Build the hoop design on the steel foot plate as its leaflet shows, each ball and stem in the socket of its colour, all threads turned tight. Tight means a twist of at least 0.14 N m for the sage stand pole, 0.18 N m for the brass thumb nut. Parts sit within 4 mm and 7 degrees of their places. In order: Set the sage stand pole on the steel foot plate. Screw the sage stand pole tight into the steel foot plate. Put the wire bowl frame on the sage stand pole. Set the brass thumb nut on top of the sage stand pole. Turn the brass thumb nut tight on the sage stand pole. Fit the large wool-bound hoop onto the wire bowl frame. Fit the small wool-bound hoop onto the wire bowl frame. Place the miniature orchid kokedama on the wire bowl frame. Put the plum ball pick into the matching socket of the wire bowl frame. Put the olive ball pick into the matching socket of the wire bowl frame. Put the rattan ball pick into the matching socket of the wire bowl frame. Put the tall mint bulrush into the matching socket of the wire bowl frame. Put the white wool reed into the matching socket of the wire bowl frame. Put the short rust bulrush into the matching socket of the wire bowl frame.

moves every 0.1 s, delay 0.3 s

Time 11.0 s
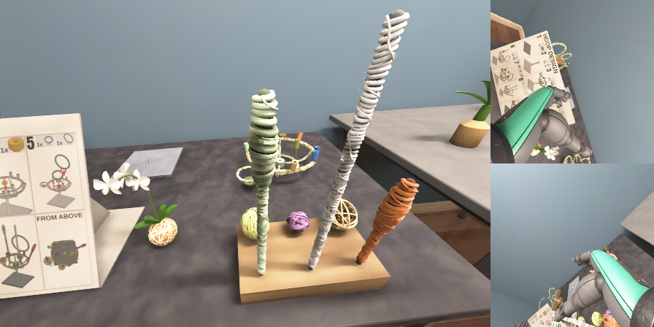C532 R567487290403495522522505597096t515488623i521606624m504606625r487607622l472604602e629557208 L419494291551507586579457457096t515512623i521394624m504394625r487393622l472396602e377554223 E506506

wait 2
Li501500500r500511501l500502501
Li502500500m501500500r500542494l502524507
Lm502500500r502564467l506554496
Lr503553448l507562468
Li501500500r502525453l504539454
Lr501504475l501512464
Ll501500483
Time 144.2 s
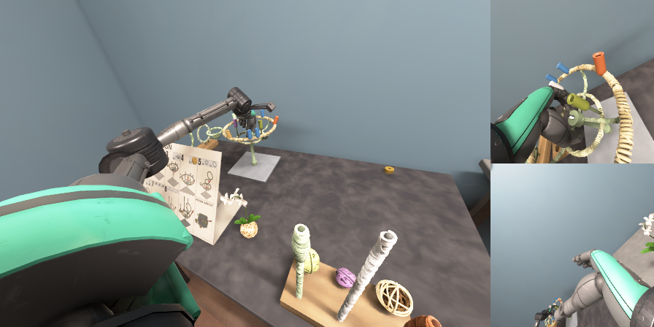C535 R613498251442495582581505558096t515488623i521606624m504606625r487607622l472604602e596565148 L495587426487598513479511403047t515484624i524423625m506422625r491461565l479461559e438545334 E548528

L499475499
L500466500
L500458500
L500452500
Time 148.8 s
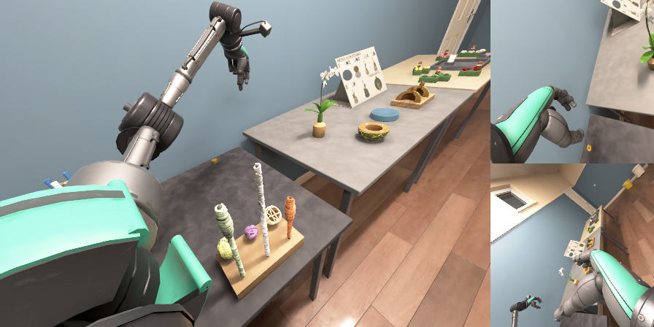C535 R613498251442495582581505558096t515488623i521606624m504606625r487607622l472604602e596565148 L495535426487598513479511403047t515484624i524423625m506422625r490460566l479461560e451530337 E548528

B497503490
hold
hold
hold
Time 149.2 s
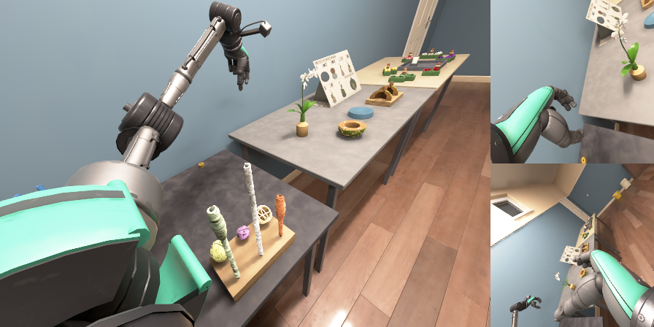C535 R613498251442495582581505558096t515488623i521606624m504606625r487607622l472604602e596565148 L495535426487598513479511403047t515484624i524423625m506422625r490460566l479461560e451530337 E548528

hold
hold
L496508503500499499500
L493517506499498499500
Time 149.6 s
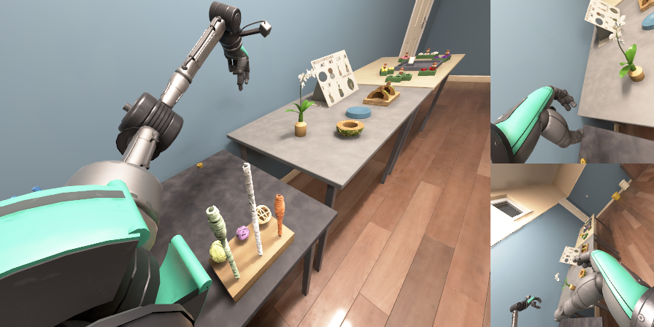C535 R613498251442495582581505558096t515488623i521606624m504606625r487607622l472604602e596565148 L495536426487598513479511403047t515484624i524423625m506422625r490460566l479461560e451530337 E548528

L488526509498497499500
L485532511498496498500
L481540513498495498500
L477545514498494498500
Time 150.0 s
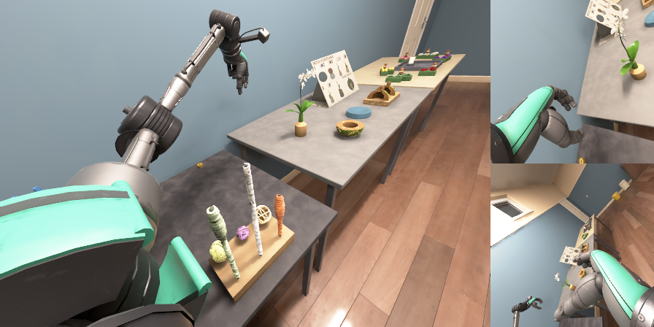C535 R613498251442495582581505558096t515488623i521606624m504606625r487607622l472604602e596565148 L493540428488598512481510402047t515484624i524423625m506422625r490460566l479461560e450532337 E548528

L475547515498493497500
L472547514498493498500
L469545512499493499500
L466544510499493499500
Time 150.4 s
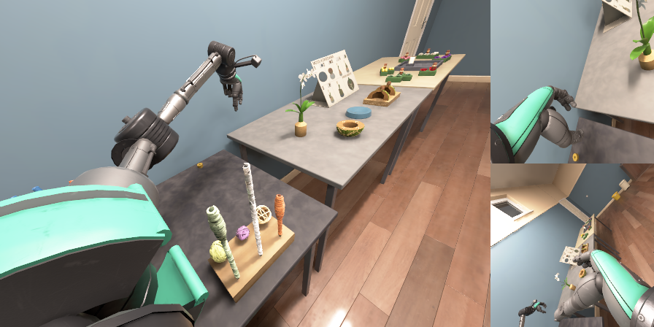C535 R613498251442495582581505558096t515488623i521606624m504606625r487607622l472604602e596565148 L485558433490599508489507401047t515484624i524423625m506422625r490460566l479461560e446537337 E548528

L463542508500493499500
L461540506500493500500
L459537505500492501500
L457535504501492501500e486502494
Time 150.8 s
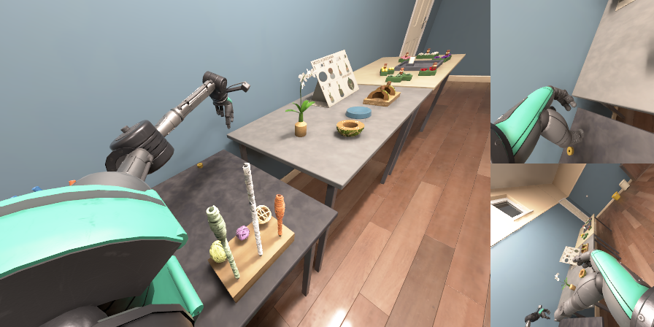C535 R613498251442495582581505558096t515488623i521606624m504606625r487607622l472604602e596565148 L471577438491599505500505400047t515484624i524423625m506422625r490460566l479461560e441542335 E548528

L454532502502493502500
L452529501502493502500
L452526499502493502500
L453523499502493503500
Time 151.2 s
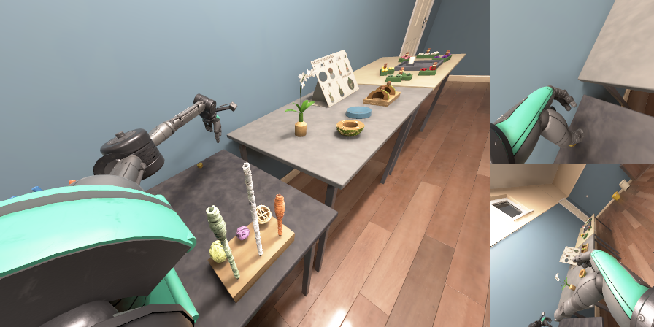C535 R613498251442495582581505558096t515488623i521606624m504606625r487607622l472604602e596565147 L453593440489599505511506401047t515484624i524423625m506422625r490460566l479461560e435545333 E548528

L459521498502494503500
L466521498502495503500
L475522499502496502500
L483522499
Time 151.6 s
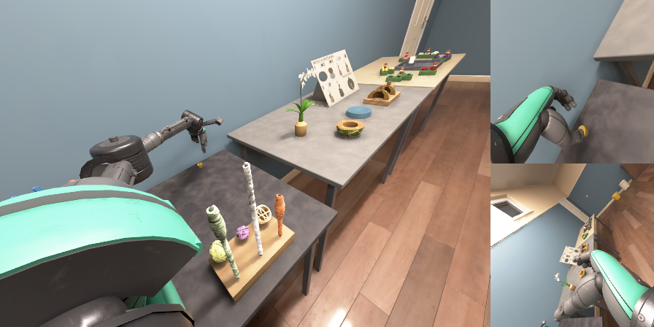C535 R613498251442495582581505558096t515488623i521606624m504606625r487607622l472604602e596565148 L433604440485599506521509403047t515484624i524423625m506422625r490460566l479461560e430546330 E548528

L492520499501499501500
L497515500
L499508500
hold
